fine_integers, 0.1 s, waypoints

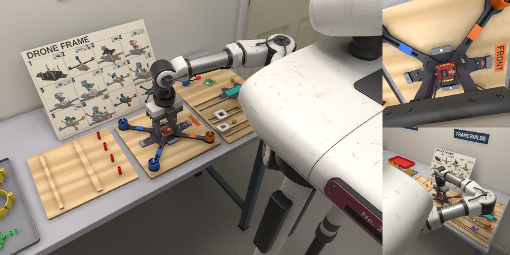R 628 113 35, 0 0 -100, 2 -100 0, 49. Base. Camera -48 486 800, 58 -41 -70, -56 -83 2
62813,11342,3508,-31388,-306,50,4890,0,0,0

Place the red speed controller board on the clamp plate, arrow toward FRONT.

62768,11022,6815,-31383,-343,12,4901,-38,0,0
